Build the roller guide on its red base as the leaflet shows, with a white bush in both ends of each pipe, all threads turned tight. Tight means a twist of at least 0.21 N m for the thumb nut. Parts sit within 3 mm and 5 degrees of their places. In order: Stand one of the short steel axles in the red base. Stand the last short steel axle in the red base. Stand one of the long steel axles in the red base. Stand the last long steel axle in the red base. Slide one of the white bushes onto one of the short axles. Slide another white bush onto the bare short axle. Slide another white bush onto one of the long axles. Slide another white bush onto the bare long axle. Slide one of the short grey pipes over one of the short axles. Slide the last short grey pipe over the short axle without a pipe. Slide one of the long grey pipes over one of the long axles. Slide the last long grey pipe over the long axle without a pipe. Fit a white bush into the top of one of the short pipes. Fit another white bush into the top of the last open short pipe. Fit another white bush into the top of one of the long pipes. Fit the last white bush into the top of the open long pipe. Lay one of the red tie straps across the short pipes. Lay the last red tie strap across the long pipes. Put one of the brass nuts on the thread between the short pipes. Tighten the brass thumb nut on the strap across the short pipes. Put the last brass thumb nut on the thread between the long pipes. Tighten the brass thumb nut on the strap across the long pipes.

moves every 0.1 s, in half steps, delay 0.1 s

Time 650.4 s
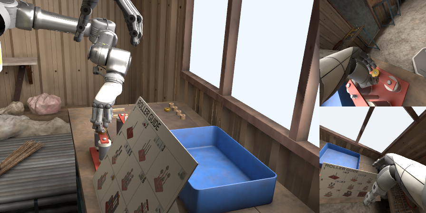C519 R472525430500600500600500492104t509490633i525612635m507613635r489613631e388513381 L456610505499600500525500597024t515470634i526429635m507431635r490457570e438545611

Lt500498500i500503500m500504500
Lt500500499i500504500m500499500
hold
Lt501493499i499501500m500503499
Lt501491499i499502499m500505499r500500499
Lt501492499r500499498
Lt500493498r500500497
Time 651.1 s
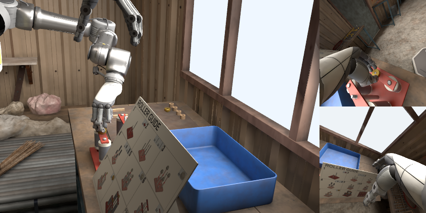C519 R472525430500600500600500492104t509490633i525612635m507613635r489613631e388512381 L456610505499600500525500597018t516467634i525432635m507432635r490457571e438545611

Lt500494498m500505498r500499497
Lt500494499i500502500m500506498
Lt500494499
Lt500494498i500503499r500500499
L496504504t500493498m499507497
L496506504t500492497i499503499r500500499
L496510504t500490497i499503499m500508496r500500499
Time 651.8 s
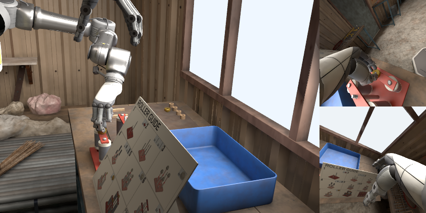C519 R472525430500600500600500492104t509490633i525612635m507613635r489613631e388513381 L456609505499600500525500597012t517462633i525435634m506433636r489456566e438545611

L496514502t500489496
L496516502t501488496i499504499m500509496r500500499
L496520504t501487496i499505499
L496524504t501486496m500510496r500499499
L496526504t501485495r500499499
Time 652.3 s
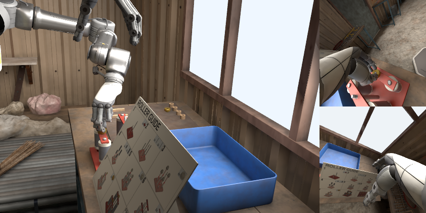C519 R472525430500600500600500492104t509490633i525612635m507613635r489613631e388513381 L456610505500600500525500597012t517462633i525435634m506433635r489455565e438545611

L496530504t501484494i499506498m500511495r500499499
L496534504t501482494r500500499
L496536504t501481493i499507498m500512495
Lt502480493r500500499
Lt502479493i498508498
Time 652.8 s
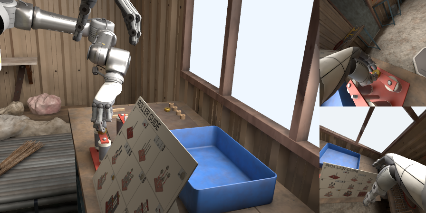C519 R472525430500600500600500492104t509490633i525612635m507613635r489613631e388513381 L456610505500600500525500597012t517462633i525435634m507433635r489455563e438545611

Lt502478491m499513494r500500499
Lt502477491i498509497m499514494r500500499
L499536506502518502500t502476491
L499536506502552502500t502475490i498510497r499499499
L498536504502580502500t503474489m500515493r499499499
L498536504500592500500t503473489i499511497r500499499
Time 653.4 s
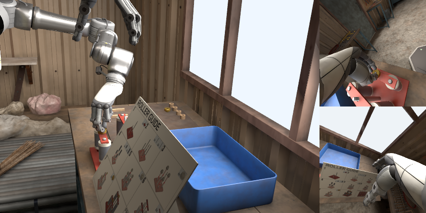C519 R471525430500600500600500492104t509490633i525612635m507613635r489613631e388513381 L456610505500600501541500591011t517462633i524435634m506434635r489454562e439545607

L497536506500596500500t503473488i499512496m500515493r500500499
L495536508502596500500t503473488r500500499e508510399
L495536508502578500500t503473488e503506415
L495534510502542500500t503474488
L495534514502516500500t503474489
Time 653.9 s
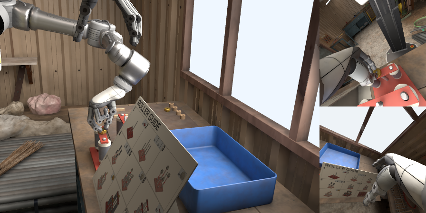C519 R472525430500600500600500492104t509490633i525612635m507613635r489613631e388513381 L456610504500600500594500535008t517461632i523434633m505439634r489454561e442545585

Lt503474489
Lt503474489
Lt502474489
Lt503474489
L495526514t502476490i500512497m500508495
L495510514t501486495i501508499m501503498r500501504
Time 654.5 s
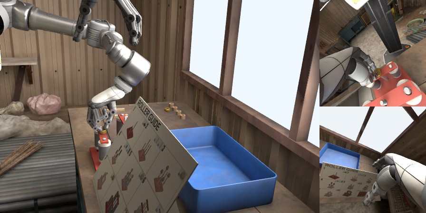C519 R472525430500600500600500492104t509490633i525612635m507613635r489613631e388513381 L456610504499600500596501530007t517461632i523434633m505440634r489454561e442545583

L495498516t499501500i502500501m501493501r500503508
L495490516t498511502i502493502m501486502r500501508
L495488516t497515502i502490501m501483502r500501506
L495490506m501488501r500501504
Lt499505500i501496500m501496500
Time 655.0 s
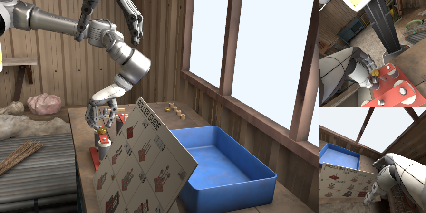C519 R472525431500600500600500492104t509490633i525612635m507613635r489613631e388512381 L456608506499600501596500529029t515472634i525426635m506426635r489456570e442544585

Lm500501500
Lt500499500i500501500
hold
L496496504t500501500i499500500m500499500
L497484508500498498500t500501500i500499500m500499500
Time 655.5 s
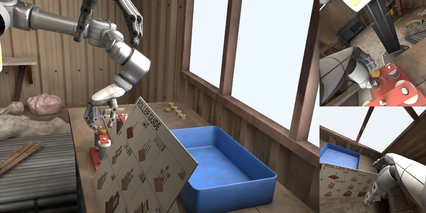C519 R472525430500600500600500492104t509490633i525612635m507613635r489613631e388512381 L456608505499600501596500528033t515474634i526425635m507425635r489457572e443543584

L499470510500496500500
L504466528500488500500
L510468549500478500500e499482558
L516478569500468500500e495482579
L521490579500464500500
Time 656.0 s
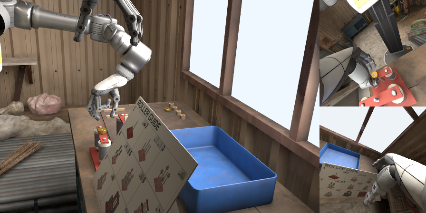C519 R472525430500600500600500492104t509490633i525612635m507613635r489613631e388512381 L457601513500600501592499540034t514474634i526424635m507424635r489457572e443540593

L521500581500464500500
L521504579500464500500
L522506576500462500500
L522510576498462500500e472500575
L524512576498462500500e470496571
